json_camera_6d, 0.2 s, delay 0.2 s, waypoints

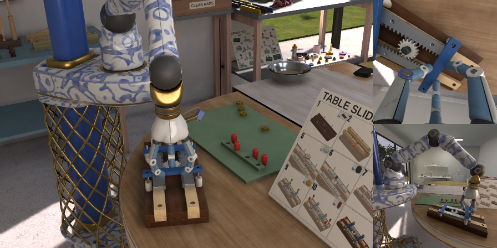R -35 106 1119, 4 87 49, 9 49 -87, 37, tips 0 -15 148, 26 19 146, -27 19 147. Base. Camera 1426, -4 -90 -42
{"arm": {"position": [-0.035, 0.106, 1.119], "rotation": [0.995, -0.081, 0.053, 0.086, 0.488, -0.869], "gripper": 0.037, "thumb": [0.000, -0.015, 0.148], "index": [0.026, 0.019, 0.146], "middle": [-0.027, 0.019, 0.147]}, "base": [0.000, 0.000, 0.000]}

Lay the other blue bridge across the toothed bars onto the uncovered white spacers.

{"arm": {"position": [-0.034, 0.118, 1.124], "rotation": [0.996, -0.077, 0.052, 0.083, 0.493, -0.866], "gripper": 0.022, "thumb": [0.000, -0.006, 0.145], "index": [0.026, 0.014, 0.146], "middle": [-0.026, 0.015, 0.147]}, "base": [0.000, 0.000, -0.001]}
